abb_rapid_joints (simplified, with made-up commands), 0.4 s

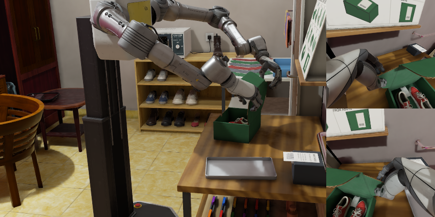R joints 67 59 -98 108 17 -26 130, 648 -105 195, -5 62 -79, 99 -6 -11, 24, tips 15 31 134, 25 71 135, 7 71 135, -11 70 132. L joints 54 65 -77 106 58 -23 78, 660 194 195, -12 -62 -78, -99 6 11, 22, tips 15 -32 134, 25 -69 136, 7 -71 135, -11 -70 132. Torso joints 900. Base. Camera 1005 -1644 673, -41 86 -30, 91 42 -5
T_ROB_R: MoveAbsJ [66.7,59.0,-97.9,108.2,17.5,-25.6,130.3], v10, fine, tool0;
T_ROB_R: g_MoveTo 23.6;
T_ROB_R: Set_thumb [15.3,30.8,134.1];
T_ROB_R: Set_index [24.8,70.5,135.4];
T_ROB_R: Set_middle [6.8,70.6,135.3];
T_ROB_R: Set_ring [-11.2,69.9,131.7];
T_ROB_L: MoveAbsJ [53.7,65.4,-77.0,106.3,57.8,-22.7,78.0], v10, fine, tool0;
T_ROB_L: g_MoveTo 21.9;
T_ROB_L: Set_thumb [15.5,-31.9,134.2];
T_ROB_L: Set_index [24.5,-69.2,135.6];
T_ROB_L: Set_middle [6.8,-70.9,135.2];
T_ROB_L: Set_ring [-11.0,-69.7,131.6];
Set_torso [900.4];
Set_base [0.0,0.0,0.0];

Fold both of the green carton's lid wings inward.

T_ROB_R: MoveAbsJ [66.3,58.7,-97.5,108.0,17.4,-25.9,130.1], v10, fine, tool0;
T_ROB_R: g_MoveTo 9.9;
T_ROB_R: Set_thumb [16.7,37.0,134.2];
T_ROB_R: Set_index [24.8,62.2,135.4];
T_ROB_R: Set_middle [6.8,62.3,135.3];
T_ROB_R: Set_ring [-11.2,59.8,131.7];
T_ROB_L: MoveAbsJ [53.8,65.3,-77.1,106.1,58.0,-22.6,77.9], v10, fine, tool0;
T_ROB_L: g_MoveTo 7.6;
T_ROB_L: Set_thumb [16.8,-37.9,134.2];
T_ROB_L: Set_index [24.6,-59.2,135.7];
T_ROB_L: Set_middle [6.8,-62.4,135.2];
T_ROB_L: Set_ring [-11.0,-59.7,131.7];
Set_base [0.1,-0.1,0.0];
